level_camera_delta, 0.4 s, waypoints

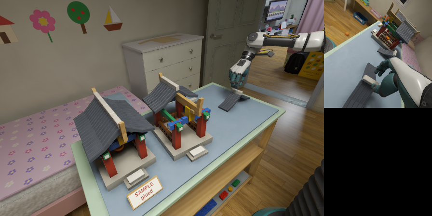R 402 414 821, 1 100 0, -82 1 -57, 30, tips 15 24 124, 24 69 125, 6 69 125, -10 40 66, -21 39 60. Base. Camera 545, -4 55 84, 100 7 0

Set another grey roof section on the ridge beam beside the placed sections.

R500534501500500501501t500499500i500500500r500500499l501500499 B500500500
